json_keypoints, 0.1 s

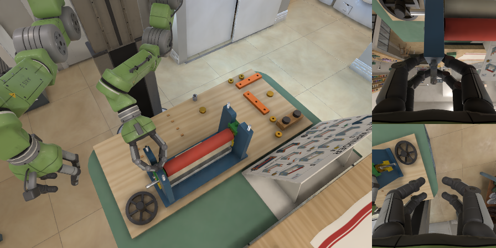R 517 -357 263, 0 1 -100, -20 -98 -1, 33, tips 18 -25 147, 18 24 146, -18 24 147, -18 -24 146. L 582 -136 202, 79 2 -61, -1 100 1, 18, tips 19 16 147, 18 -18 147, -18 -8 143, -18 7 143. Base. Camera 851 -181 800, -48 26 -83, 51 86 -3
{"right": {"points": [516.6, -358.1, 383.0, 521.7, -331.6, 263.2, 511.3, -383.2, 262.9], "thumb": [18.4, -24.6, 146.8], "index": [18.4, 24.0, 146.5], "middle": [-18.4, 24.4, 146.6], "ring": [-18.4, -23.9, 146.5]}, "left": {"points": [486.7, -137.5, 274.7, 581.9, -116.6, 202.2, 582.2, -154.7, 201.6], "thumb": [18.5, 16.3, 147.0], "index": [18.4, -17.8, 146.8], "middle": [-18.4, -7.5, 143.1], "ring": [-18.4, 6.7, 143.2]}, "base": [0.0, 0.0, 0.000]}

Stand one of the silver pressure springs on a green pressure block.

{"right": {"points": [516.4, -357.9, 383.1, 521.6, -331.6, 263.3, 511.2, -383.0, 263.0], "thumb": [18.4, -24.3, 147.0], "index": [18.4, 24.3, 146.5], "middle": [-18.4, 24.7, 146.7], "ring": [-18.4, -24.2, 146.5]}, "left": {"points": [486.9, -137.5, 275.1, 582.0, -114.9, 202.5, 582.3, -156.0, 201.7], "thumb": [18.5, 18.2, 146.9], "index": [18.4, -19.8, 146.7], "middle": [-18.4, -10.1, 143.1], "ring": [-18.4, 9.2, 143.2]}, "base": [0.1, 0.1, 0.000]}
